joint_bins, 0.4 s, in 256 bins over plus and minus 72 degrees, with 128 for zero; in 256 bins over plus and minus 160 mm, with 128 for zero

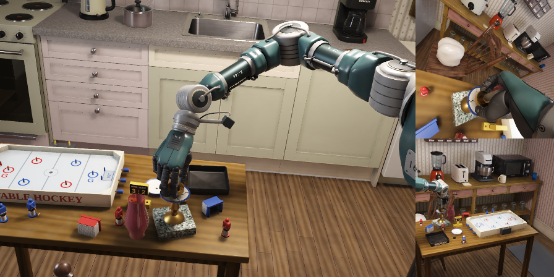R joints 86 83 -104 100 -68 41 136, 480 -346 124, 1 0 -100, 69 73 0, 36, tips 17 19 124, 24 69 125, 6 71 125, -10 41 64, -22 39 58. Torso joints 602. Camera 743 472 770, -33 -80 -50, -94 34 7

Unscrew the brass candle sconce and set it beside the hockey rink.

123 110 136 100 151 175 54 52 129 132 126 127 126 128 127 127 127 128 128 125 128 129 127 128
